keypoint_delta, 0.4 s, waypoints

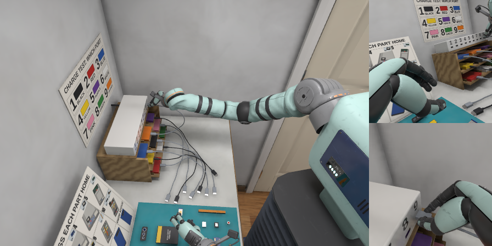R -149 682 798, -69 72 8, 12 1 99, 3, tips 14 29 104, 13 50 106, 6 37 53. L 1 733 297, -16 69 70, 84 47 -26, 26, tips 13 -20 104, 18 -58 105, 4 -58 105. Base. Camera 875, 0 71 70, 100 0 0

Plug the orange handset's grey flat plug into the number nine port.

R503501501500498502499498493t503508498i501490497m500500500 L500500500503503499495498501t500500500i500500500m500500500 B500500500
